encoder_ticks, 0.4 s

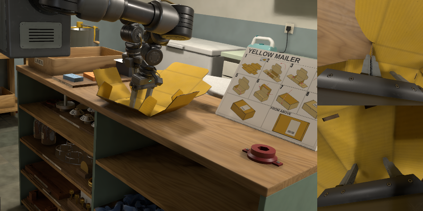R joints 80 6 -103 81 -64 -2 62, 508 1 17, -4 20 -98, -98 -21 0, 73. L joints 97 12 -120 92 -61 -8 2, 578 131 72, 23 5 -97, 21 -98 0, 3. Torso joints 804. Base. Camera -339 -1216 454, 59 76 -29, 80 -59 8
2962,2114,878,2965,1317,2031,2753,73,3151,2181,679,3092,1350,1959,2068,3,804,0,0,2048

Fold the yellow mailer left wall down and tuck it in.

2951,2113,872,2949,1330,2026,2744,74,3148,2128,641,3286,1292,1735,2306,0,804,0,0,2048
